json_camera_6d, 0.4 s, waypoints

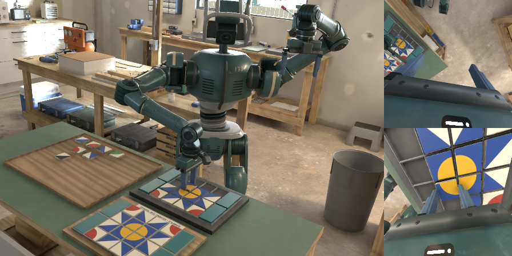R -13 209 1400, -7 93 37, -57 27 -77, 47. L 394 -203 1376, -7 93 36, 100 5 7, 110. Base. Camera 750, 7 -93 -37
{"right": {"position": [-0.013, 0.209, 1.400], "rotation": [0.815, 0.268, -0.514, -0.575, 0.268, -0.773], "gripper": 0.047}, "left": {"position": [0.394, -0.203, 1.376], "rotation": [-0.050, -0.360, 0.932, 0.996, 0.046, 0.071], "gripper": 0.110}, "base": [0.000, 0.000, 0.000]}

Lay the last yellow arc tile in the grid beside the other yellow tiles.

{"right": {"position": [-0.014, 0.209, 1.400], "rotation": [0.815, 0.267, -0.514, -0.575, 0.268, -0.773], "gripper": 0.057}, "left": {"position": [0.393, -0.203, 1.376], "rotation": [-0.050, -0.360, 0.932, 0.996, 0.046, 0.071], "gripper": 0.110}, "base": [0.000, 0.000, 0.000]}
